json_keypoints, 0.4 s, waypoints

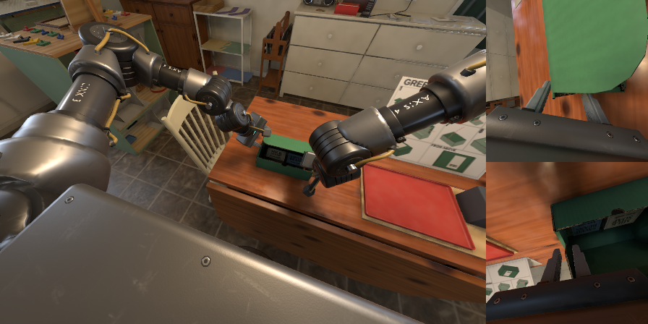R 512 -97 860, 67 2 -75, 0 100 2, 22. L 570 103 850, 52 -40 -75, -70 30 -65, 57. Base. Head 20 55. Camera 116 25 1318, 55 20 -81, 34 -94 0
{"right": {"points": [432.0, -99.1, 949.1, 511.8, -118.1, 859.1, 511.8, -76.3, 860.0]}, "left": {"points": [507.2, 151.3, 940.3, 542.6, 114.7, 824.9, 596.8, 91.2, 875.1]}, "base": [0.0, 0.0, 0.000], "head": [0.351, 0.952]}

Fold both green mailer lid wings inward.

{"right": {"points": [433.1, -138.3, 972.2, 497.3, -146.9, 869.0, 500.6, -105.8, 876.1]}, "left": {"points": [508.3, 150.5, 930.0, 542.5, 115.3, 813.7, 597.9, 90.9, 864.0]}, "base": [0.0, 0.0, -0.001]}
